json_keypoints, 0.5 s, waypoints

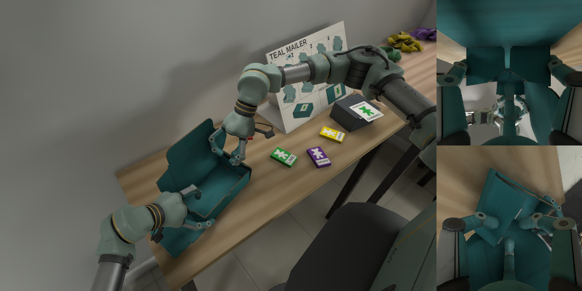R 528 -88 100, -2 47 -88, -4 88 47, 37, tips 0 -28 131, 23 13 132, -22 13 131. L 516 53 52, 4 -82 -58, 86 32 -40, 87, tips 0 73 145, 59 -43 147, -7 -4 139. Base. Camera 200 252 675, 49 -46 -74, -71 -70 -4
{"right": {"points": [530.1, -143.7, 206.1, 528.8, -112.6, 86.8, 526.8, -62.4, 113.4], "thumb": [0.0, -27.7, 131.4], "index": [22.9, 13.0, 131.7], "middle": [-21.8, 12.7, 131.3]}, "left": {"points": [511.8, 151.2, 120.9, 561.7, 70.4, 30.2, 470.3, 36.1, 73.2], "thumb": [0.0, 73.4, 145.1], "index": [58.5, -42.8, 147.4], "middle": [-7.1, -3.6, 138.9]}, "base": [0.0, 0.0, 0.000]}

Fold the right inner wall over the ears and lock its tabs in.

{"right": {"points": [515.7, -168.3, 204.2, 518.2, -137.2, 83.7, 509.0, -80.1, 116.6], "thumb": [0.0, -31.9, 133.9], "index": [27.5, 16.0, 134.0], "middle": [-27.5, 15.7, 133.9]}, "left": {"points": [512.2, 150.9, 117.3, 554.5, 67.2, 29.3, 475.4, 38.2, 67.3], "thumb": [0.0, 55.0, 147.4], "index": [39.6, -10.9, 149.3], "middle": [-7.7, -3.9, 139.6]}, "base": [0.0, -0.1, 0.000]}
